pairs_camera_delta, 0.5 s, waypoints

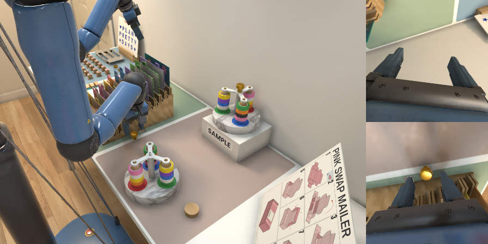R -194 25 1088, -14 69 71, -80 34 -49, 55. L -206 -423 1282, 27 52 81, -26 -77 58, 94. Base. Camera 1573, 1 -81 -58

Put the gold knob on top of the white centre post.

R: position x=+0 y=+31 z=+23 rotation rx=+0.0 ry=+0.1 rz=+0.0 grip=-13 | L: position x=+0 y=+0 z=+0 | base forward=+0 left=+0 turn_left=+0.0
